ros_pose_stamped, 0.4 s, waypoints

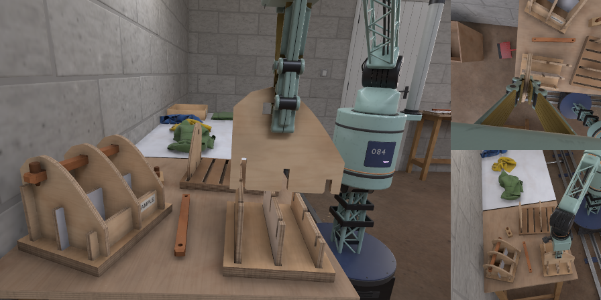R 833 -627 275, 0 0 -100, -100 6 0, 8. Camera 1235 -728 338, -96 4 -28, 3 100 4
pose: {position: {x: 0.8327, y: -0.6271, z: 0.2753}, orientation: {x: -0.685, y: 0.728, z: 0.001, w: 0.001}}
gripper: {position: 0.0084}

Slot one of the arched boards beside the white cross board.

pose: {position: {x: 0.8324, y: -0.6275, z: 0.1935}, orientation: {x: -0.685, y: 0.728, z: -0.004, w: 0.005}}
gripper: {position: 0.0000}
